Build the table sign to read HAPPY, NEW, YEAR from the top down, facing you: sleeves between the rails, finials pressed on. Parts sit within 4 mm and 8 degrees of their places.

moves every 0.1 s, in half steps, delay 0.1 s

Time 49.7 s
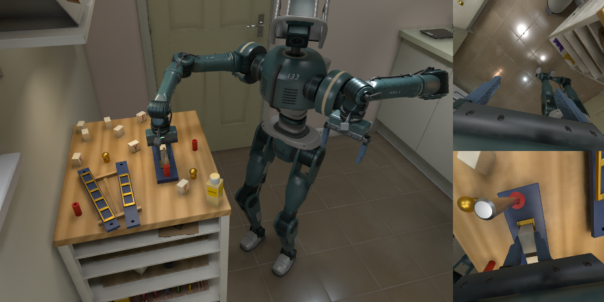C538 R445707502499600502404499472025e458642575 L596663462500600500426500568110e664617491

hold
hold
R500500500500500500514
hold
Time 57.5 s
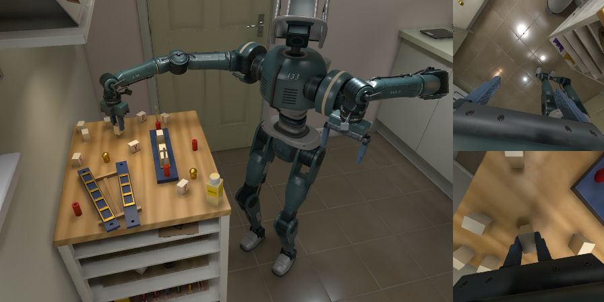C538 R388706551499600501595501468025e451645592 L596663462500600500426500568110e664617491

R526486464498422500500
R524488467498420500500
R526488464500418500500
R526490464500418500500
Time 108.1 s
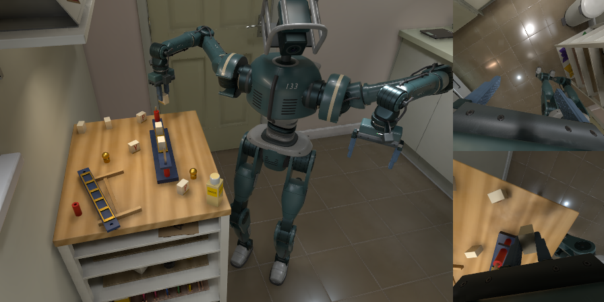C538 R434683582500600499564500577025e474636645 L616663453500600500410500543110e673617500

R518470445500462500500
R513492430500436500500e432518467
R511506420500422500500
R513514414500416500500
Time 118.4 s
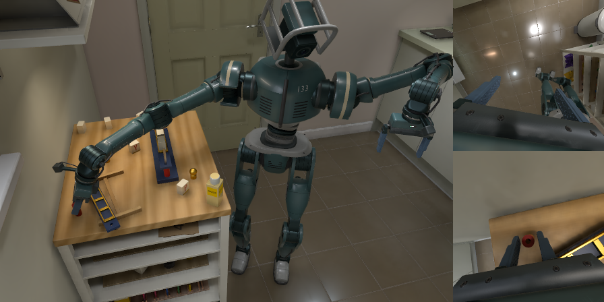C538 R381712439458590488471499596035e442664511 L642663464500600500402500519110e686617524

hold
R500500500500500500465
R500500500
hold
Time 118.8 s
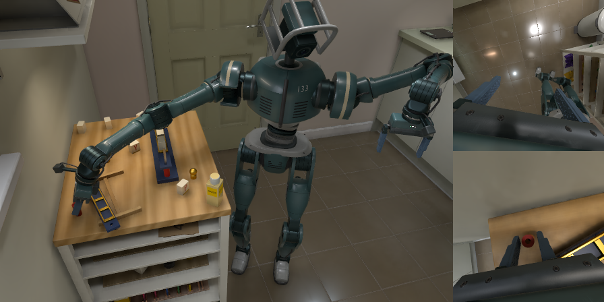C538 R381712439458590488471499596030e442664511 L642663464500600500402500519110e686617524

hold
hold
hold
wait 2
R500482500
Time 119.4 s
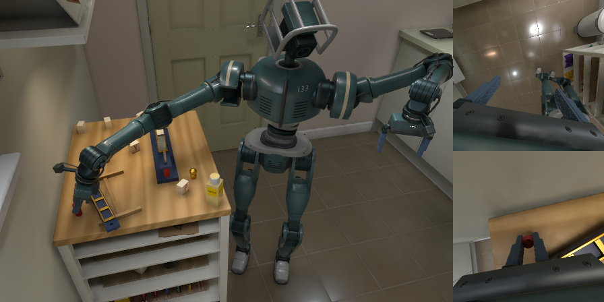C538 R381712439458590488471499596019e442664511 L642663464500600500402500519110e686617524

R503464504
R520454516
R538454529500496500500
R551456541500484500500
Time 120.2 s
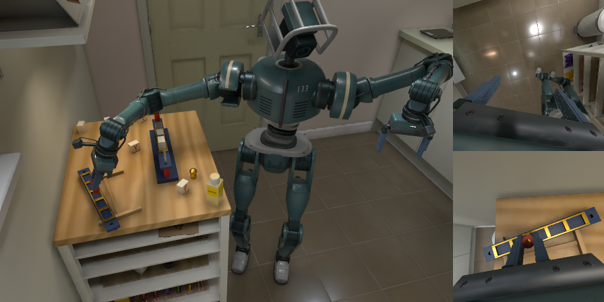C538 R401694453462589477447499585019e429661539 L642663464500600500402500519110e686617524

R590454564502454498500
R593452565502452498500
R593452565502452498500
R593454565502454498500
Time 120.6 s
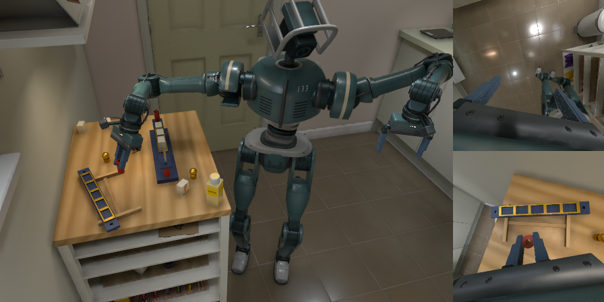C538 R418685465471590467424500565019e427656554 L642663464500600500402500519110e686617524

R592454563502454498500
R593454565500454498500
R593454565500454498500
R585464560502462500500
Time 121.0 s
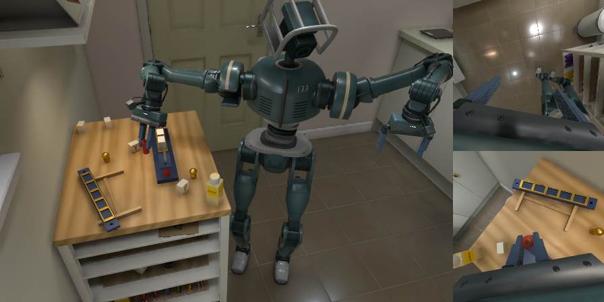C538 R437675479484590459407500537019e428648570 L642663464500600500402500519110e686617524

R569478549502478500500
R548492535
R526506519
R511512506
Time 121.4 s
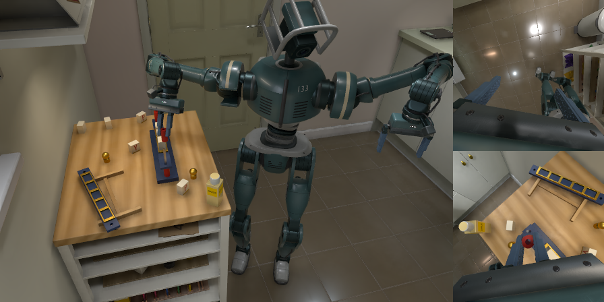C538 R451671489490590457403500523019e431644580 L642663464500600500402500519110e686617524

R502510502
R500502500500500498500
hold
hold
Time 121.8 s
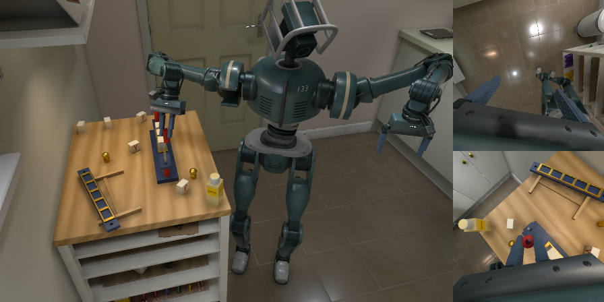C538 R451672489490590458403501523019e431644580 L642663464500600500402500519110e686617524

hold
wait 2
R495502485
R492504471500500502500
R492506469
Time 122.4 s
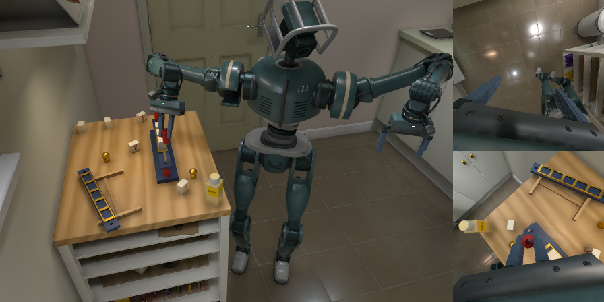C538 R451672487490590458403501523019e431644579 L642663464500600500402500519110e686617524

R493508477
R496510489
R499512496
R500514498
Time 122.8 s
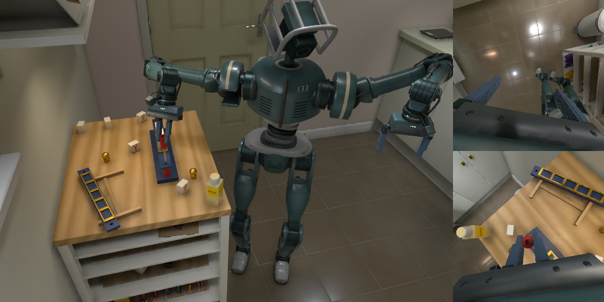C538 R450674483490590458403500523019e429646573 L642663464500600500402500519110e686617524

R500512500
R500510500
hold
hold
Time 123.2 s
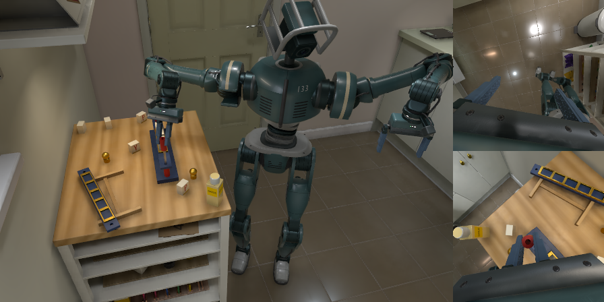C538 R450676483490590458403500523019e429646574 L642663464500600500402500519110e686617524

hold
R502514500
R500530500
R500548500
R500558500
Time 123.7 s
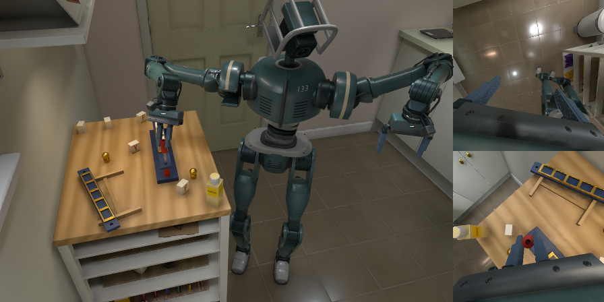C538 R450680483490590458403500523019e430645575 L642663464500600500402500519110e686617524

R500552500
R500540500
R500528500e499506504
R500516500
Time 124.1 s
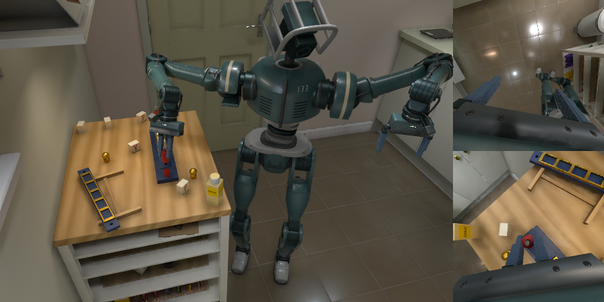C538 R450691483490590458403500524019e430644577 L642663464500600500402500519110e686617524

R500508500
hold
hold
R500500500500500500515
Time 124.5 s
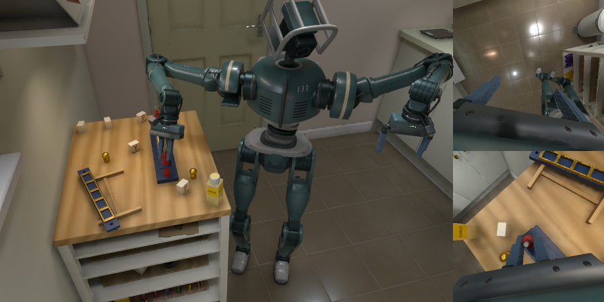C538 R450693483490590458403500523019e430645577 L642663464500600500402500519110e686617524

hold
hold
hold
R500496500500500500528
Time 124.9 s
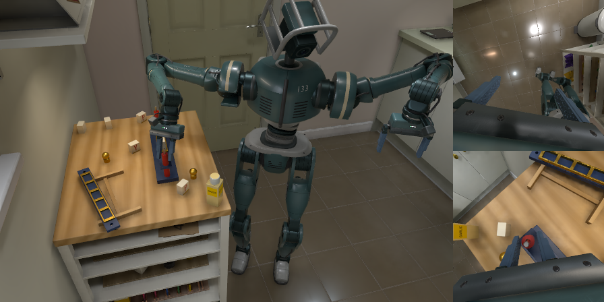C538 R450693483490590458403500523034e430645577 L642663464500600500402500519110e686617524

R500482500
R500462500
R494440499
R485426497500502500500
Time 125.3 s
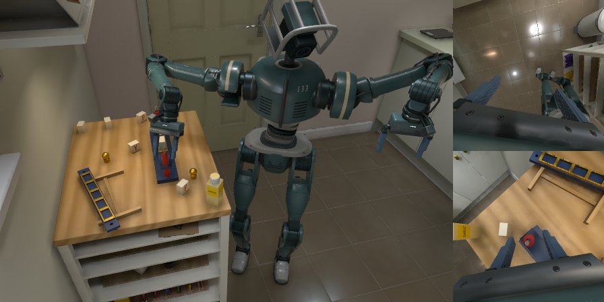C538 R450689483490590458403500523061e430645577 L642663464500600500402500519110e686617524

R470440494504520499500
R455464491508540498500
R445486489509554496500
R438500488509562494500
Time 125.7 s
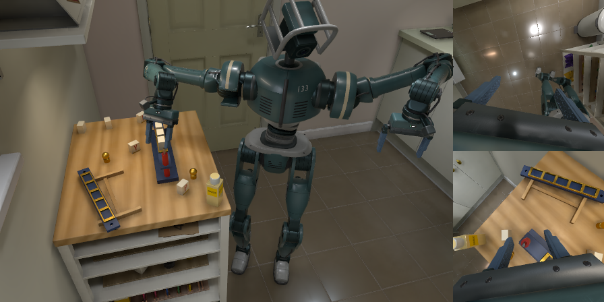C538 R442676481483592464409500542062e428649568 L642663464500600500402500519110e686617524

R431514489511570492500
R426524488510576490500
R426530488510578488500
R429534490508578488500
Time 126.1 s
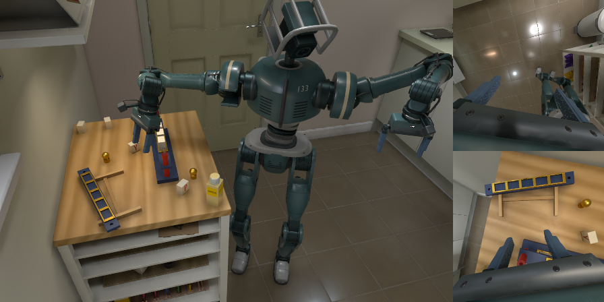C538 R427679479475595483444500583062e427654556 L642663464500600500402500519110e686617524

R431534489506580487500
R433534489503580485500
R432534487499578486500
R432532485497578486500e506508458
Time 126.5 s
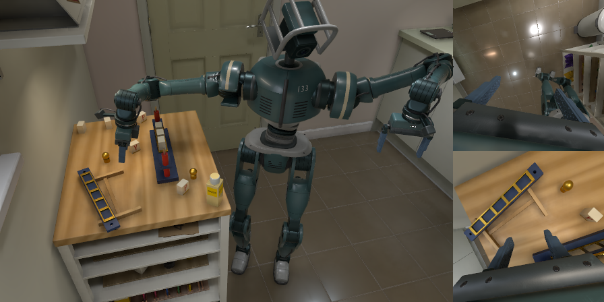C538 R413686477480598500494499600062e427657548 L642663464500600500402500519110e686617524

R433532483495580485500
R433532481493580487500
R431534481491578487500
R431534481490574490500
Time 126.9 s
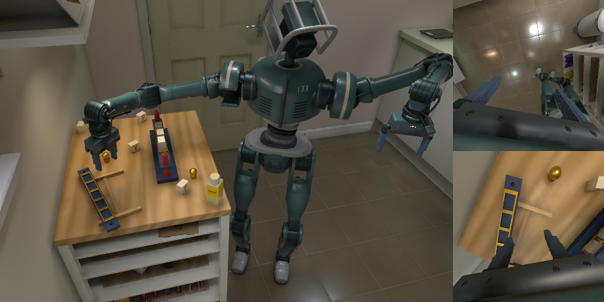C538 R399693473494600506552498585062e429659538 L642663464500600500402500519110e686617524

R435536480491550496500
R444536483496524499500
R463530489
R480522494
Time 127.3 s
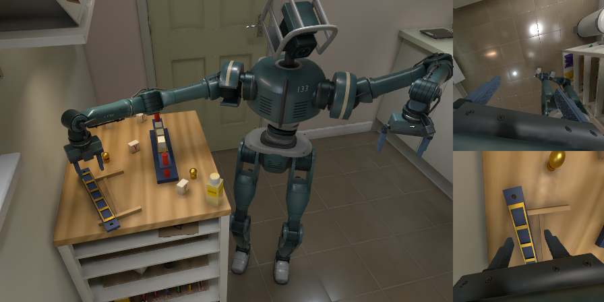C538 R386701470501600502581497559062e433659525 L642663464500600500402500519110e686617524

R491512498
hold
hold
hold
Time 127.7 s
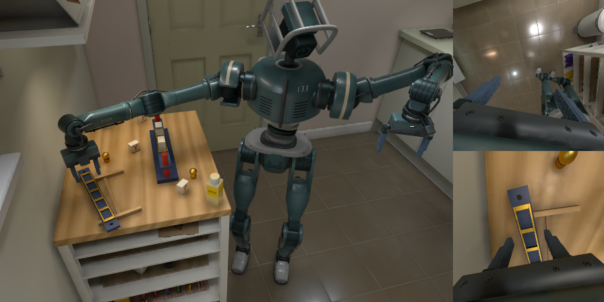C538 R383704469501600502581498559062e434658523 L642663464500600500402500519110e686617524

hold
R498516500498500500493
R498532500496500503500
R498540498
R500538498
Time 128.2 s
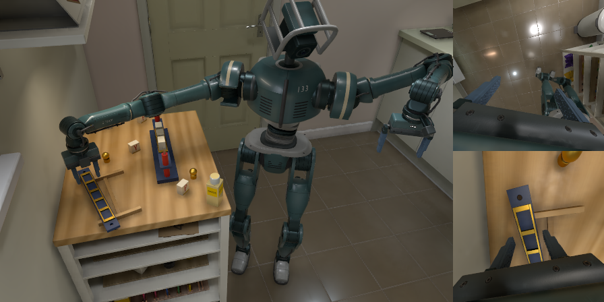C538 R383708469500600501581500559055e434660524 L642663464500600500402500519110e686617524

R502528500
R500516500
R500508500
hold
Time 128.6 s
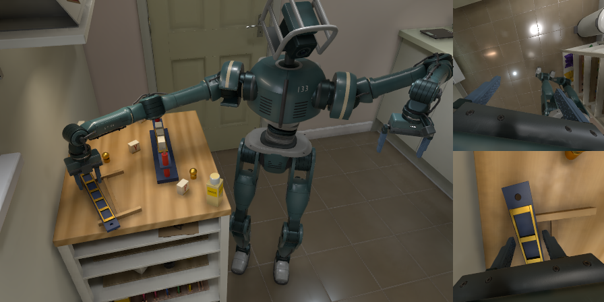C538 R383714469499600500581500559055e434663525 L642663464500600500402500519110e686617524

hold
R500498500500500500460
R498498500500500500460
R498500500500500500460
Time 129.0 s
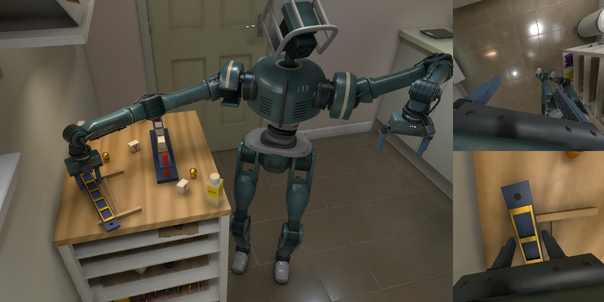C538 R383714469499600500581500559049e434663525 L642663464500600500402500519110e686617524

R500500500500500500460
R502500500500500500490
R500500500500500500490
R500500500500500500490
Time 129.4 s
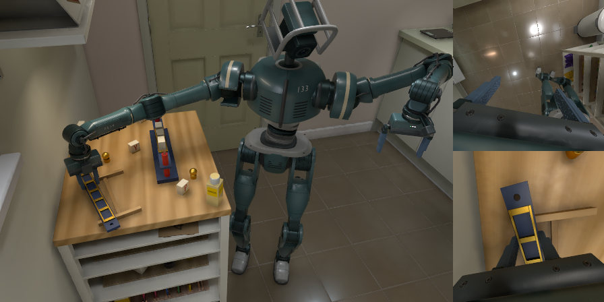C538 R383714469499600500581500559041e434663525 L642663464500600500402500519110e686617524

hold
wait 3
R500482502
R503464505
R513454522
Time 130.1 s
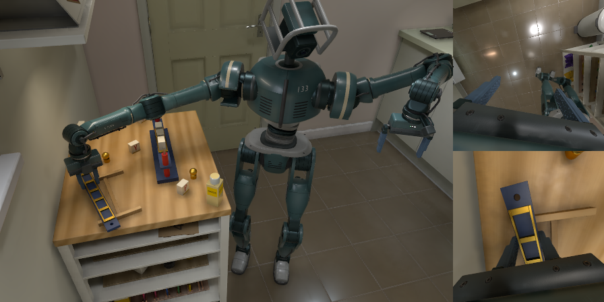C538 R383712470499600501581500559041e433662526 L642663464500600500402500519110e686617524

R525452546500502498500
R538452568500506498500
R549452584500510498500
R555452593500512498500
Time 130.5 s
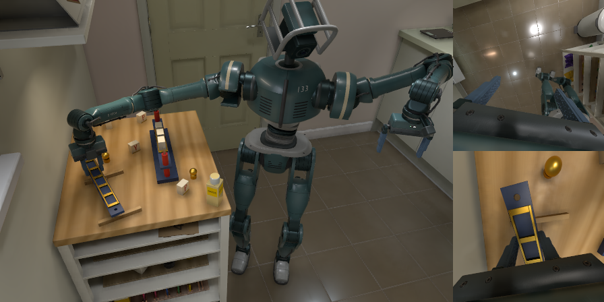C538 R389702481499600500583501556041e428660548 L642663464500600500402500519110e686617524

R558452597500512498500
R560452598500512498500
R562454598502512498500
R561454600502514498500e538420609
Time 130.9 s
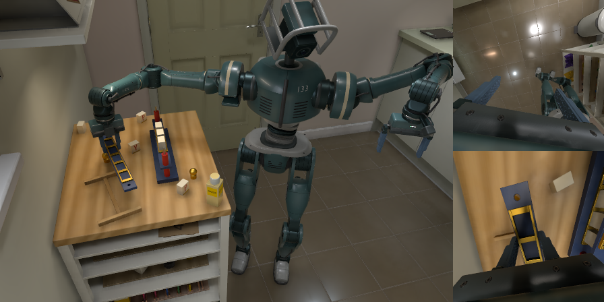C538 R400693499499600500587501550041e428648569 L642663464500600500402500519110e686617524

R558454598500514498500
R560454598500512498500
R562456598500512498500
R567462589500512498500
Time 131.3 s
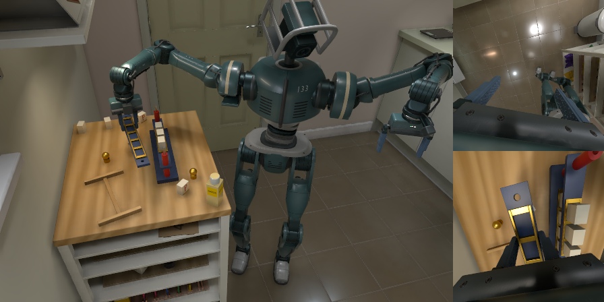C538 R413683520499600500591501541041e439632591 L642663464500600500402500519110e686617524

R572472573500512498500e563484571
R569484551502510498500
R565494532502508498500
R567500521500508498500
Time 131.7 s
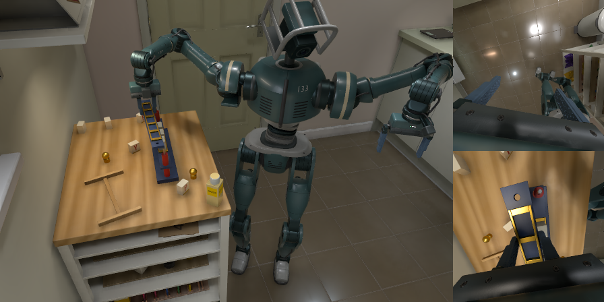C538 R428676536500600500594500533041e452627607 L642663464500600500402500519110e686617524

R569502519500506498500
R552506516500504498500
R528510509
R511508502
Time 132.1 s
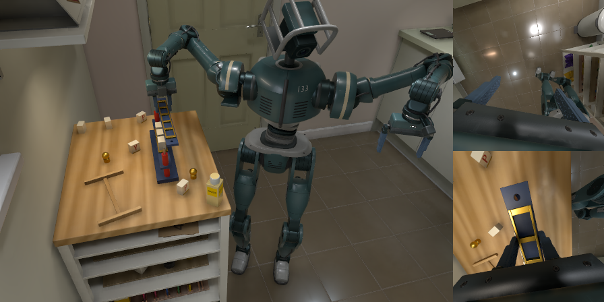C538 R442677540500600500596500529041e460626613 L642663464500600500402500519110e686617524

hold
hold
R500500500
hold
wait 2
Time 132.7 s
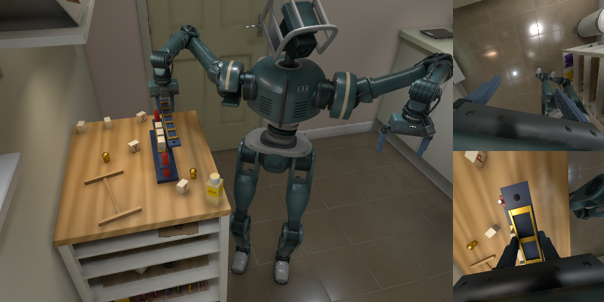C538 R443678541501600500596499529041e460626614 L642663464500600500402500519110e686617524

R483502495e489508496
R467502490498502502500
R461504489
R465504491
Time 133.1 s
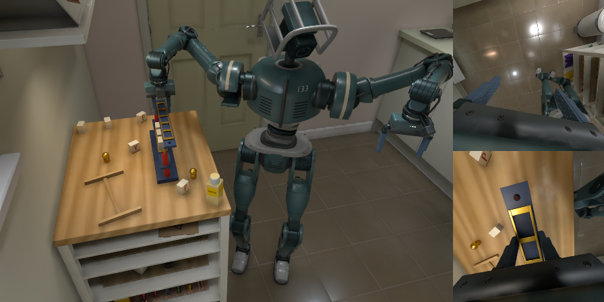C538 R438678539500600500596500528041e459627613 L642663464500600500402500519110e686617524

R478508492
R491514496
R498514498
R500512500
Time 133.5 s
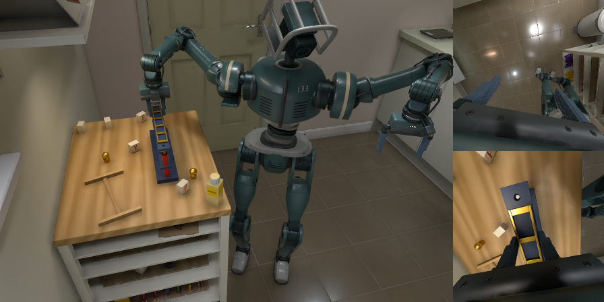C538 R434681538500600500596500528041e456627611 L642663464500600500402500519110e686617524

hold
R500502500
hold
hold
R500512500
